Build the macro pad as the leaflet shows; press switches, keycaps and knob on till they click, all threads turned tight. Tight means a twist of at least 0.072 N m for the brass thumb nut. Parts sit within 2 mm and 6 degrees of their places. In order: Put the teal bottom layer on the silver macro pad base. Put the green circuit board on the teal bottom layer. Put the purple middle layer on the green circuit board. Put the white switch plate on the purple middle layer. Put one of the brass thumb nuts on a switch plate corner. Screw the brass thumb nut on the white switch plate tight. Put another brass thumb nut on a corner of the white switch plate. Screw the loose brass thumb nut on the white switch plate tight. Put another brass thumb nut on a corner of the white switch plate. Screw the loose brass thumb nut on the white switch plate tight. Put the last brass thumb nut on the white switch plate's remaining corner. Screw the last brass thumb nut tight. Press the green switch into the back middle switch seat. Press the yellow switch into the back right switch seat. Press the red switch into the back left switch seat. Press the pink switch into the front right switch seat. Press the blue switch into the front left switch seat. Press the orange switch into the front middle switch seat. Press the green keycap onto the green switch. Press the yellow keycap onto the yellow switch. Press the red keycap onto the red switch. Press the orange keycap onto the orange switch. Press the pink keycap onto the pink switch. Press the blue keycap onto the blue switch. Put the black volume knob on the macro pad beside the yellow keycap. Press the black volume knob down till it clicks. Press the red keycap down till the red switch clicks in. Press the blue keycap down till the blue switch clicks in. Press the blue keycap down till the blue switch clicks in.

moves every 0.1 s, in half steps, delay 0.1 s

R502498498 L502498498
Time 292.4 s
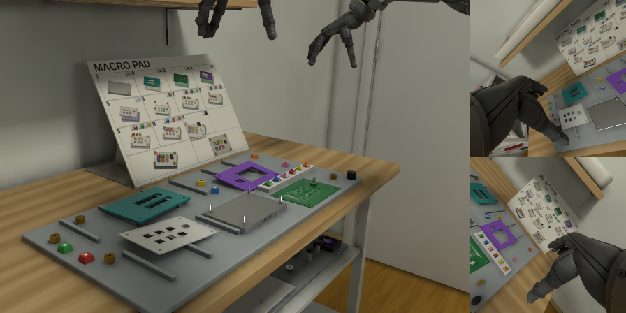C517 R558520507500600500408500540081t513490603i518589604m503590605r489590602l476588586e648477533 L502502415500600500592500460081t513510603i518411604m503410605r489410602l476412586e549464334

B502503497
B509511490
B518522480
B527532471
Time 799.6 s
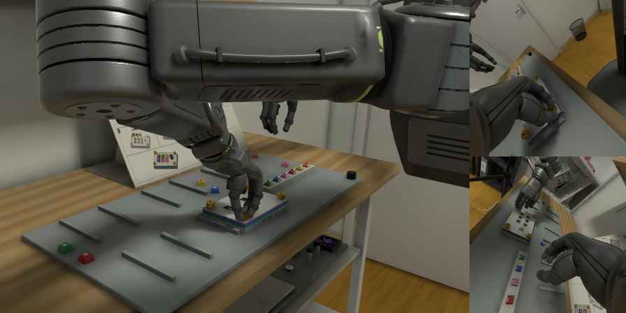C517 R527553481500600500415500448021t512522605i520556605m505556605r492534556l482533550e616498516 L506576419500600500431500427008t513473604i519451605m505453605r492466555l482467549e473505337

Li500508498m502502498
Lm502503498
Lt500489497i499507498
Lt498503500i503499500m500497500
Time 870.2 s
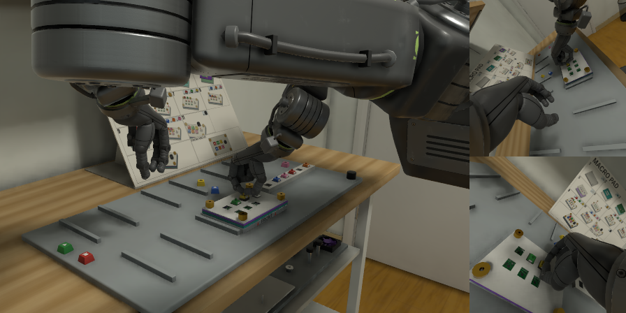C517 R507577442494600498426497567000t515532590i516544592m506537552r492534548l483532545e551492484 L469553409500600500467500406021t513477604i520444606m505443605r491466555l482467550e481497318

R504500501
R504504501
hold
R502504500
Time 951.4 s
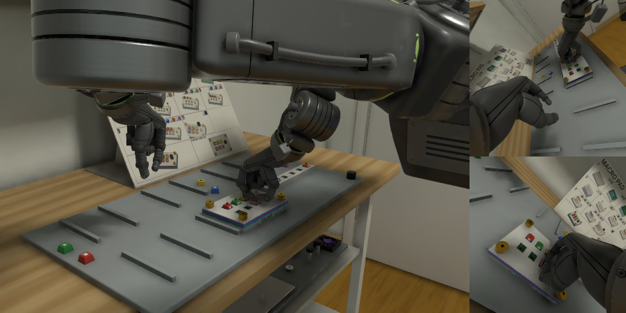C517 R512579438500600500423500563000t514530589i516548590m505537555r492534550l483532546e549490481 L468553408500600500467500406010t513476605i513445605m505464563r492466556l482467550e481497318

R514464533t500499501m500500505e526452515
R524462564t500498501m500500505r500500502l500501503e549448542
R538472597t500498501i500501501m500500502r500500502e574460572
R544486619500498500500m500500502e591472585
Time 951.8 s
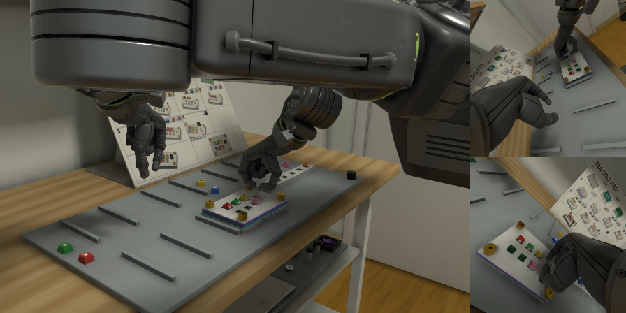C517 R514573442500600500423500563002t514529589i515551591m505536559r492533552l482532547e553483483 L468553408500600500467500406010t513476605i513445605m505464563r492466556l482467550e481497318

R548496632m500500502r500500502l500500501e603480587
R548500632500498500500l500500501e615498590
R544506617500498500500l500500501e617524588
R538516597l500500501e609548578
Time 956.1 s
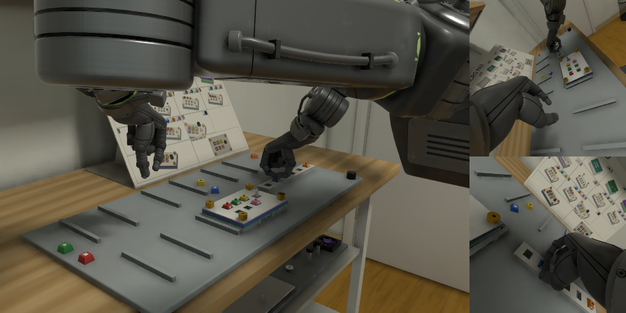C517 R526581477499600500421499561000t515532590i518544591m506536556r492533550l483532546e586496511 L469553408500600500467500406010t513476605i513445605m505464563r492466556l482467550e481497318

hold
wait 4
R502494498
R502486498
R501470496
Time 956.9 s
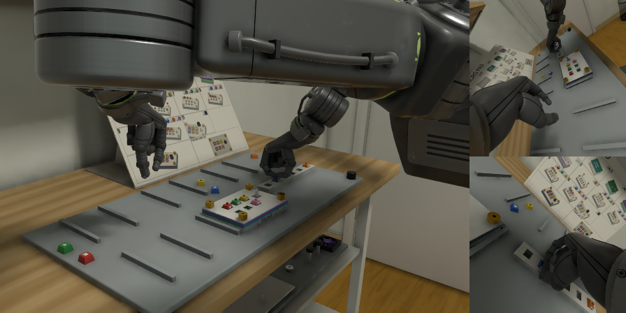C517 R526581477499600500421499561000t515532590i518544591m506536556r492533550l483532546e586496511 L468553408500600500467500406010t513476605i513445605m505464563r492466556l482467550e481497318

R498456491
R487450463502502500500
R473454429e432472464
R458468400500502500500e393470440
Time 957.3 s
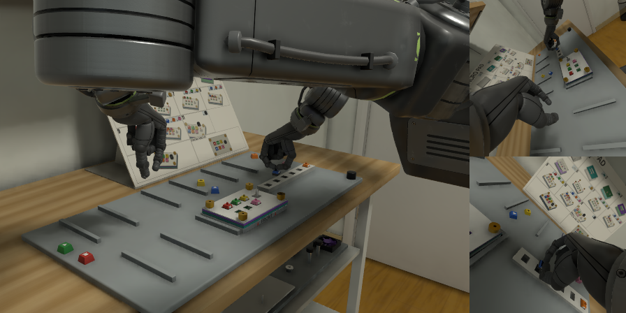C517 R525575475499600500421499561000t515532590i518544592m506536556r492533550l483532546e586492511 L469553408500600500467500406010t513476605i513445605m505464563r492466556l482467550e481497318

R449484384e371458411
R449496378e370462395
R449498376500502500500e382482393
R451498376e397494390
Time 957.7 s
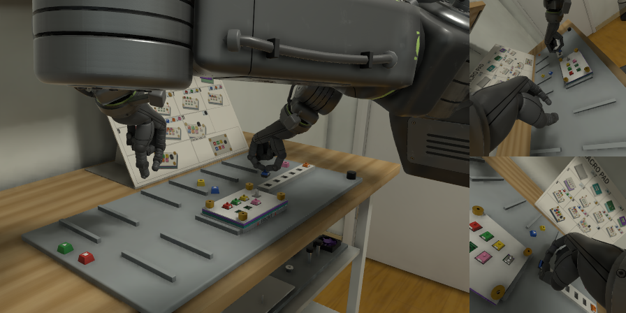C517 R517571457499600500422499562000t515532590i518544592m506536556r492533550l483532546e566486498 L468553408500600500467500406010t513476605i513445605m505464563r492466556l482467550e481497318

R451500378e414508400
R455506387e429536417
R462514403498500500500e445552436
R476520436e463554458
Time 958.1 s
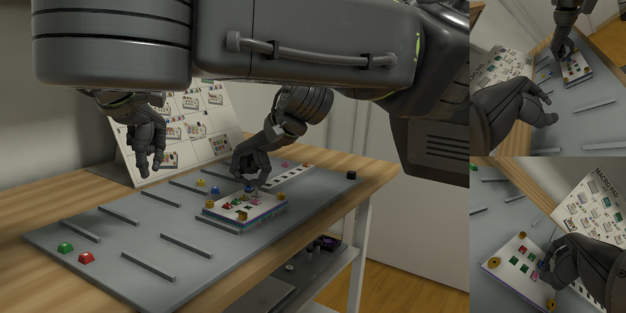C517 R508572436500600501422499563000t515532590i518544592m506536556r492533550l483532546e550487480 L468553408500600500467500406010t513476605i513445605m505464563r492466556l482467550e481497318

R488526469
R498520491500500502500
hold
hold
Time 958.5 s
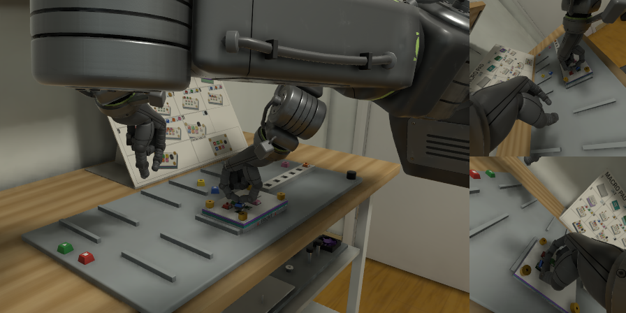C517 R504576428500600500423500563000t515532590i518544592m506536556r492533550l483532546e545494475 L468553408500600500467500406010t513476605i513445605m505464563r492466556l482467550e481497318

hold
hold
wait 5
R504500501500504500500
R504500501500512502500e493492482
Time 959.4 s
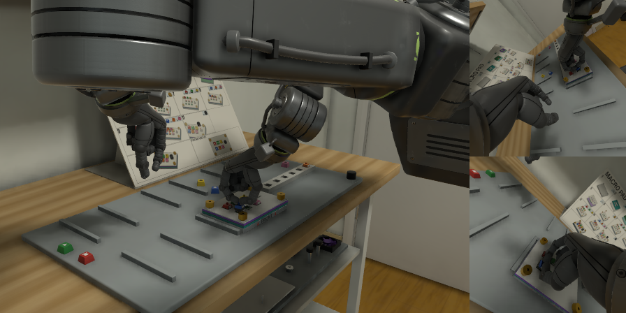C517 R504576428499600500422499563000t515532590i518544592m506536556r492533550l483532546e545495475 L468553408500600500467500406010t513476605i513445605m505464563r492466556l482467550e481497318

R504502501502520502500e489482471
R502500500501522504500e488478465
R502500500502520502500
R502502500500512502500e495490485
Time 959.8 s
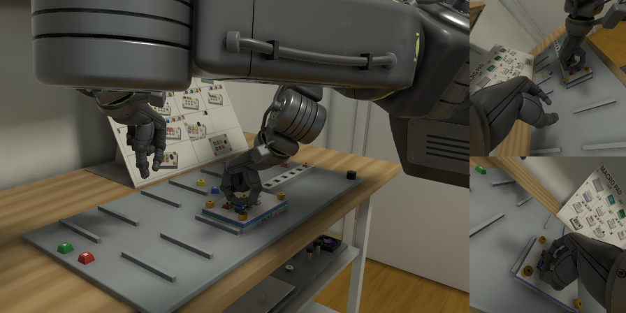C517 R504576428498600501429498570000t515532590i518544592m506536556r492533550l483532546e543492471 L468553408500600500467500406010t513476605i513445605m505464563r492466556l482467550e481497318

hold
R504504501
R504506501
R504506501
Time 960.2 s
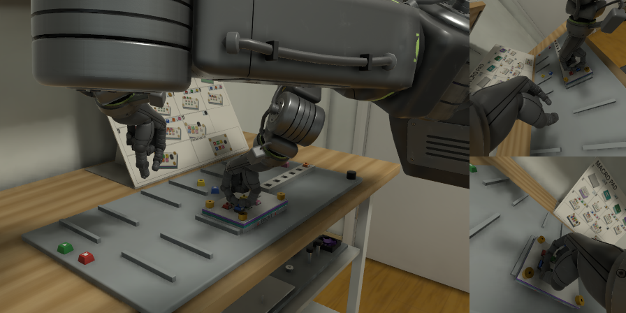C517 R504577428498600501432498574000t515532590i518544592m506536556r492533550l483532546e543491469 L468553408500600500467500406010t513476605i513445605m505464563r492466556l482467550e481497318

R502504500
R502502500
hold
hold
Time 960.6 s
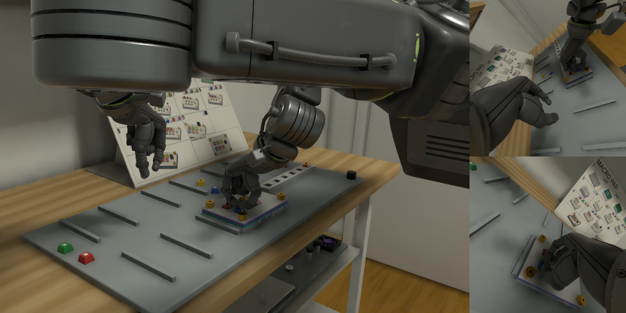C517 R504578428498600501432498574000t515532590i518544592m506536556r492533550l483532546e543492469 L468553408500600500467500406010t513476605i513445605m505464563r492466556l482467550e481497318

R502502500
R502506500
R502508500
R502512500
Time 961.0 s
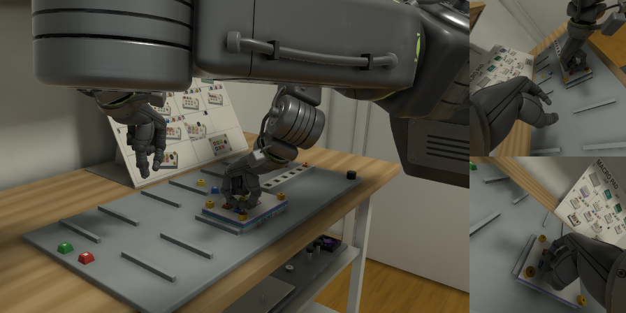C517 R504578428497600501432498574000t515532590i518544591m506536556r492533550l483532546e543492469 L469553408500600500467500406010t513476605i513445605m505464563r492466556l482467550e481497318

R502514500
R502516500l500499500
R502516500
hold
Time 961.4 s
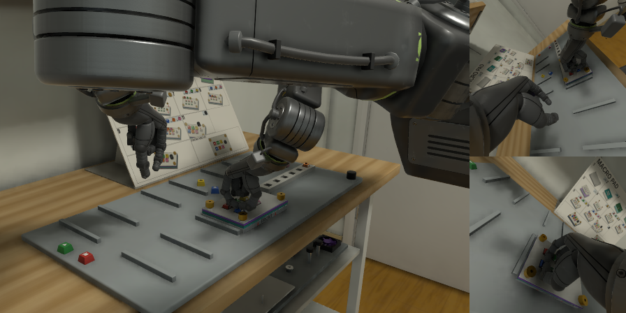C517 R504579428497600501432498574000t514532589i518544590m506536556r492533550l483532546e542493469 L469553408500600500467500406010t513476605i513445605m505464563r492466556l482467550e481497318

hold
R502510498t501503499i500497499
R502506498t500500501i500499500
R502500500t500499500i500501500
R504496501t500498501i500502500
Rt500497501i500503500
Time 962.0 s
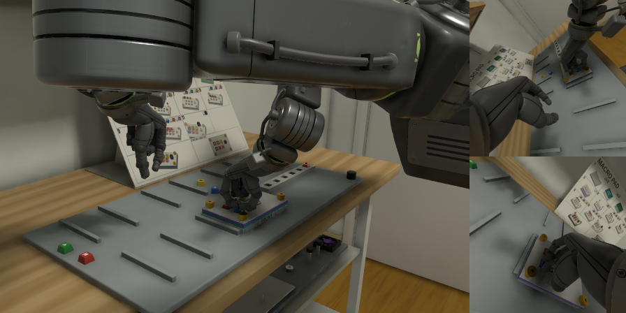C517 R504579428498600500432498574000t514531588i518544590m506536556r492533550l483532546e542493469 L468553408500600500467500406010t513476605i513445605m505464563r492466556l482467550e481497318

R504494499t500496501i500503500
R502484500t500497501i499505501m500500503r500500502l500500501
R505472505t501499501m500500504
R517462528500498500500i498504501m500500505l500501503
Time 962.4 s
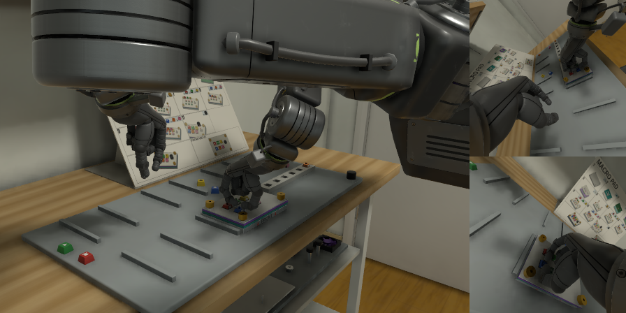C517 R504578428498600501432498574002t514528590i518549591m506536557r492533551l483531546e543492469 L468553408500600500467500406010t513476605i513445605m505464563r492466556l482467550e481497318

R534460556500496500500t500500501r500500502
R551472585500494500500m500500502e550450565
R563486606500494500500i499501500m500500502r500500502l500500501e562442569
R567494615500494498500i499500500l500500501e573448575
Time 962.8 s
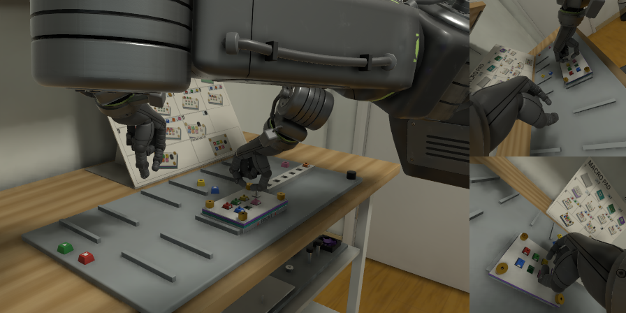C517 R510572438497600500430498572004t514527591i516552591m506536561r492533553l482532549e548486477 L468553408500600500467500406010t513476605i513445605m505464563r492466556l482467550e481497318

R571498618500494498500e583462584
R571498618500494498500r499501501e596478592
R572500620500494498500e612490595
R570500620500494498500e623498591
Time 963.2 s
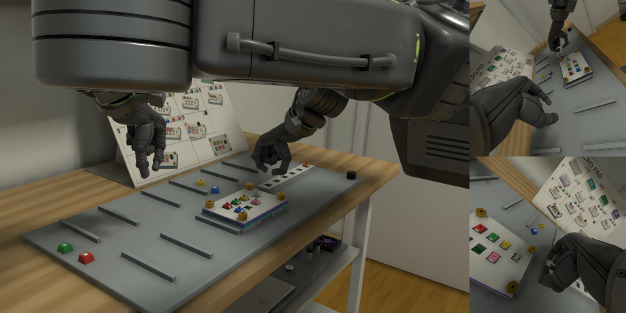C517 R521572458498600500428498569004t514527591i515552591m506536562r492534555l482532549e562479491 L468553408500600500467500406010t513476605i513445605m505464563r492466556l482467550e481497318

R570500620500492498500e647518594
R571500618500492498500e671540593
R571500618500494498500e696560583
R572500620500494498500e701572556
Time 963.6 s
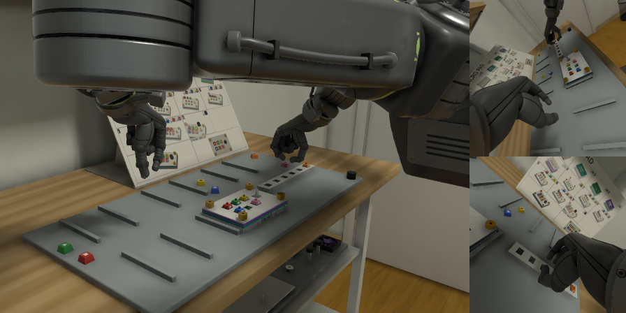C517 R533572479499600500424499565004t514527591i515552591m506536562r491534555l482532550e587481508 L468553408500600500467500406010t513476605i513445605m505464563r492466556l482467550e481497318

R569502617500494498500e698578531
R563508604502494498500e669576509
R552516586502496500500e631568495
R534524556e577552493
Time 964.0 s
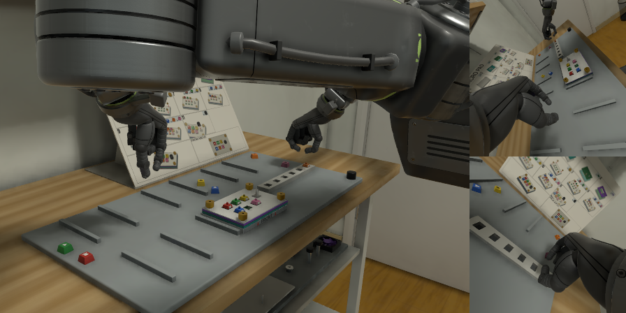C517 R544572498500600500422500563004t514527591i515552591m506536562r491534555l482532550e621493515 L469553408500600500467500406010t513476605i513445605m505464563r492466556l482467550e481498318

R517528530e533532498
R506522509e506520501 Le500502500
hold
hold
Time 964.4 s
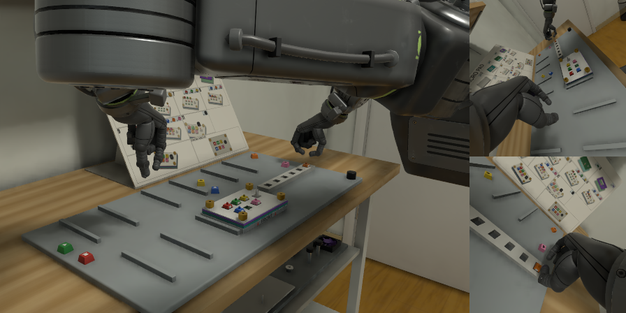C517 R547577503500600500422500562004t514527591i515552591m506536562r491534555l482532550e630500514 L468553409500600500467500406010t513476605i513445605m505464563r492466556l482467550e481497318

R502498498500500500500
hold
hold
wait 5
R500512500
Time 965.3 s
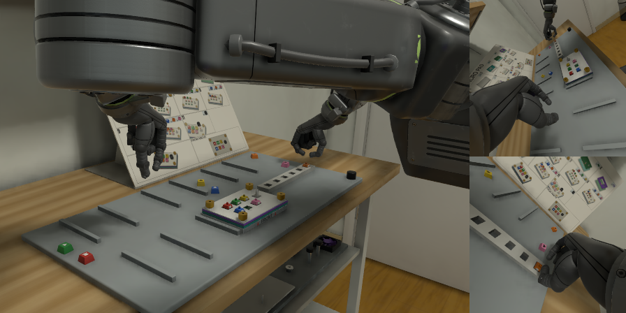C517 R547577503500600500422500562004t514527591i515552591m506536562r491534555l482532550e630501514 L469553408500600500467500406010t513476605i513445605m505464563r492466556l482467550e481498318

R498524500e491518504
R498528500e491528502
R500522500e496524501
Re500516500
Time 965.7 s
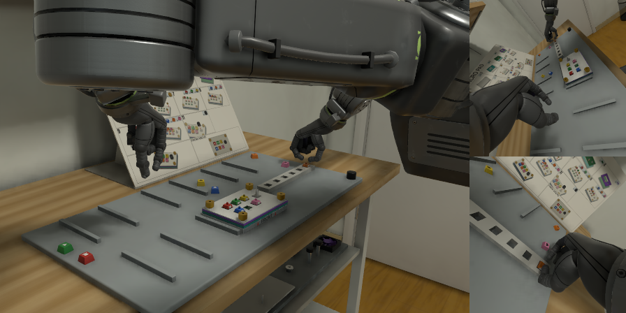C517 R547580503500600500422500562004t514527591i515552591m506536562r491534555l482532550e629503514 L469553408500600500467500406010t513476605i513445605m505464563r492466556l482467550e481497318

R502504498
hold
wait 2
Rt500505500i500495501
hold
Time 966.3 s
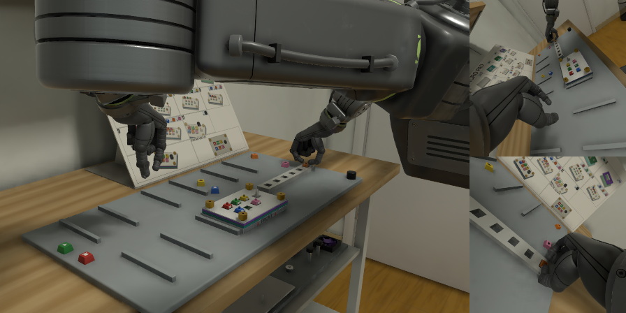C517 R547582503500600500422500562004t514527591i515552591m506536562r491534555l482532550e630505514 L469553408500600500467500406010t513476605i513445605m505464563r492466556l482467550e481498318

Ri500495500
Rt500503500i501494499
Rt500499499i500498499
Rt501502498i501496498m500500499
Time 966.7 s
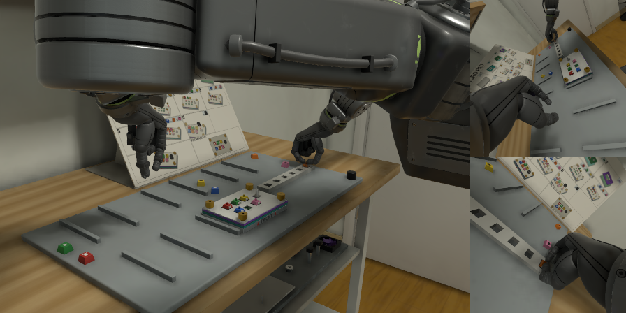C517 R547582503500600500422500562000t514532591i515547592m506536562r491534555l482532550e630505514 L469553408500600500467500406010t513476605i513445605m505464563r492466556l482467550e481498318

Rt501504497i501496497m500500498r500500498l500501498
Ri501496498m500500497
Rm500500497r500500498
Ri501496498m500500497r500500498l501500498
